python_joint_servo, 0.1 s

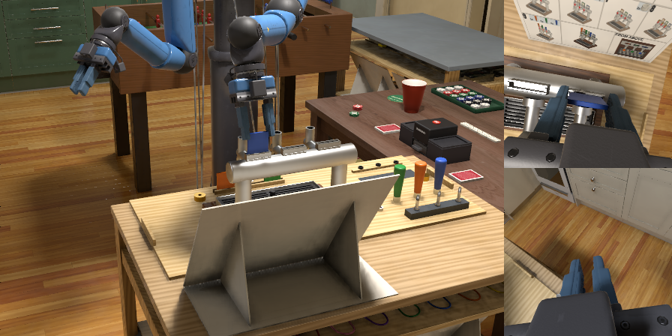R joints 43 -12 139 6 -78 -7, 391 -478 302, 63 -44 -64, -58 -81 0, 16. L joints -28 57 43 -14 -83 40, 729 -68 286, 37 8 -93, 22 -98 0, 49. Torso joints 800. Base. Camera 2126 -322 838, -90 15 -41, 17 99 1
right.servo_j([0.759, -0.204, 2.429, 0.110, -1.356, -0.114])
right.gripper.move(0.016)
left.servo_j([-0.489, 0.989, 0.750, -0.250, -1.443, 0.702])
left.gripper.move(0.049)
torso.move(0.800)
base.move(0.000, 0.000, 0.000)

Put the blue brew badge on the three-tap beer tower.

right.servo_j([0.758, -0.203, 2.428, 0.109, -1.357, -0.113])
left.servo_j([-0.489, 0.990, 0.744, -0.250, -1.439, 0.704])
left.gripper.move(0.064)
